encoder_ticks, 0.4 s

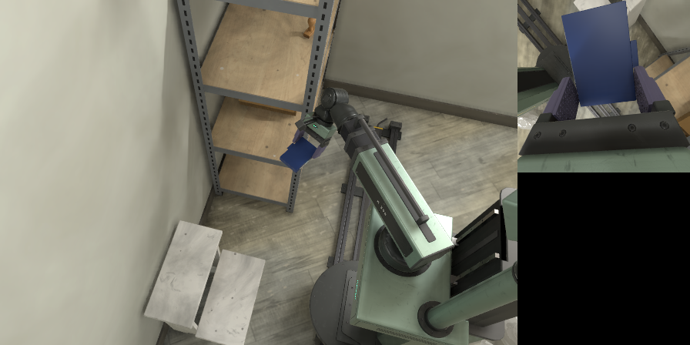R joints 54 33 28 31 -102 -110, 373 -286 985, 27 47 -84, 86 -50 0, 75. Torso joints 669. Base. Camera 348 459 2129, 12 -47 -88, -97 -25 0
2658,33,28,2396,884,794,75,669,0,0,2048

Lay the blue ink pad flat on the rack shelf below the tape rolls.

2801,44,39,2378,852,741,65,669,0,0,2048
